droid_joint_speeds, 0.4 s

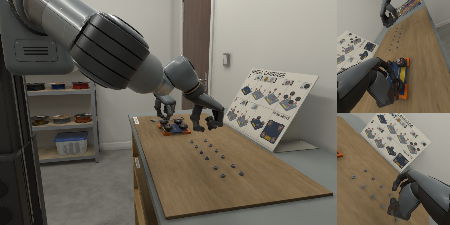R joints 38 60 -69 124 20 -63 73, 509 -110 998, 0 0 -100, 98 19 0, 8, tips 17 29 108, 25 64 109, 6 43 75, -13 40 66. L joints 3 77 -38 126 63 -35 -9, 435 239 950, 1 1 -100, -61 79 0, 1, tips 17 -33 107, 25 -56 109, 6 -45 64, -14 -43 56. Torso joints 809. Base. Camera 243 -835 1243, 19 95 -23, 98 -19 0

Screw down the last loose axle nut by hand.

[0.00, -0.01, 0.00, -0.01, 0.00, 0.00, 0.00, 0.91, 0.000, 0.000, 0.000, 0.000, 0.000, 0.000, 0.000, 0.000, 0.000, 0.000, 0.000, 0.000, 0.62, -0.28, -0.09, -0.57, 1.42, -1.04, -2.30, 1.00, 0.000, 0.000, 0.000, 0.000, 0.000, 0.000, 0.000, 0.000, 0.000, 0.000, 0.000, 0.000, 0.002, 0.000, 0.000, 0.000]
